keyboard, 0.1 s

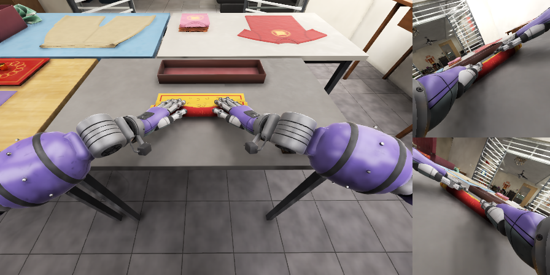R 70 404 346, -28 93 23, -34 -32 88, 30, tips 55 104 74, 27 144 96, 4 153 102, -17 148 94. L -108 407 343, 28 93 23, -31 32 -89, 31, tips 56 -104 74, 27 -145 95, 4 -154 101, -17 -146 96. Base. Camera 390, 0 79 62, 100 0 0

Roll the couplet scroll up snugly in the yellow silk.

R> f2 w17 i1 x1 L> a1 f2 w16 i1 x2 ring -1 1 1
